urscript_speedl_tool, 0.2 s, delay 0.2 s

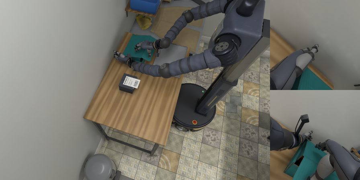R 42 1075 882, -28 95 11, -89 -30 33, 96, tips 15 -16 121, 21 103 125, 4 106 125, -12 107 122, -28 104 102. L -121 1128 951, -4 13 99, 96 -28 8, 0, tips 64 -96 80, 23 -81 105, 5 -84 111, -13 -79 106, -32 -69 91. Base. Camera 1217, -1 89 46, 100 1 0

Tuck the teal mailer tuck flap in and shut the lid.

speedl(in_tool([-0.001, -0.012, -0.009, 0.21, 0.00, 0.00]), a=5) # right
rq_move(0) # right
set_thumb([0.007, 0.027, 0.009]) # right
set_index([0.000, 0.000, 0.000]) # right
set_middle([0.000, 0.000, 0.000]) # right
set_ring([0.000, 0.000, 0.000]) # right
set_little([0.004, -0.001, 0.003]) # right
speedl(in_tool([0.000, 0.000, 0.000, 0.00, 0.00, 0.00]), a=5) # left
rq_move(255) # left
set_thumb([0.000, 0.000, 0.000]) # left
set_index([0.000, 0.000, 0.000]) # left
set_middle([0.000, 0.000, 0.000]) # left
set_ring([0.000, 0.000, 0.000]) # left
set_little([0.000, 0.000, 0.000]) # left
set_base([0.000, 0.000, 0.00])
